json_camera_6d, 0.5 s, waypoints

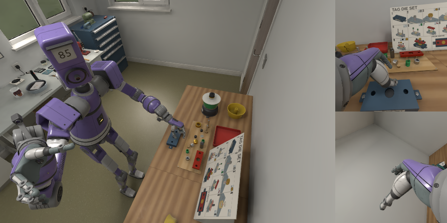R -253 127 378, 96 -6 -26, -16 67 -73, 96, tips 15 -12 123, 21 106 124, 4 106 125, -13 107 122. L 83 175 1161, 16 96 24, -96 10 25, 24, tips 15 -20 124, 15 -74 126, 7 -44 74, -10 -40 66. Base. Camera 1009, -7 -69 -72
{"right": {"position": [-0.253, 0.127, 0.378], "rotation": [-0.219, -0.742, -0.633, -0.159, 0.668, -0.727], "gripper": 0.096, "thumb": [0.015, -0.012, 0.123], "index": [0.021, 0.106, 0.124], "middle": [0.004, 0.106, 0.125], "ring": [-0.013, 0.107, 0.122]}, "left": {"position": [0.083, 0.175, 1.161], "rotation": [-0.214, 0.270, -0.939, -0.963, 0.103, 0.249], "gripper": 0.024, "thumb": [0.015, -0.020, 0.124], "index": [0.015, -0.074, 0.126], "middle": [0.007, -0.044, 0.074], "ring": [-0.010, -0.040, 0.066]}, "base": [0.000, 0.000, 0.000]}

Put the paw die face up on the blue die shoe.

{"right": {"position": [-0.253, 0.127, 0.378], "rotation": [-0.219, -0.742, -0.633, -0.158, 0.668, -0.728], "gripper": 0.096, "thumb": [0.015, -0.012, 0.123], "index": [0.021, 0.106, 0.124], "middle": [0.004, 0.106, 0.125], "ring": [-0.013, 0.107, 0.122]}, "left": {"position": [0.120, 0.190, 1.138], "rotation": [-0.616, 0.494, -0.613, -0.779, -0.268, 0.567], "gripper": 0.022, "thumb": [0.015, -0.021, 0.125], "index": [0.015, -0.073, 0.126], "middle": [0.007, -0.044, 0.074], "ring": [-0.010, -0.040, 0.065]}, "base": [0.000, 0.000, 0.000]}
